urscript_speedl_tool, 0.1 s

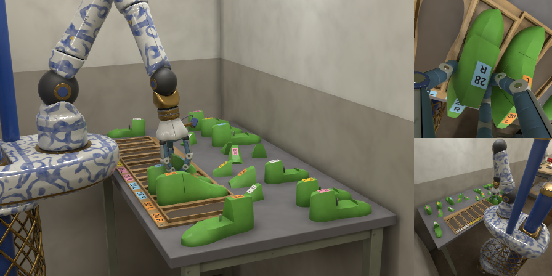R -93 532 1556, 12 99 -5, 28 -8 -96, 34, tips 0 -50 147, 8 10 147, -8 10 147. Base. Camera 1456, 0 27 96, 100 2 0

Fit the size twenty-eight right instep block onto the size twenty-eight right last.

speedl(in_tool([-0.018, -0.001, 0.036, -0.16, 0.19, 0.01]), a=5)
rq_move(221)
set_thumb([0.000, 0.000, 0.000])
set_index([0.000, 0.000, 0.000])
set_middle([0.000, 0.000, 0.000])
set_base([0.000, 0.000, 0.00])
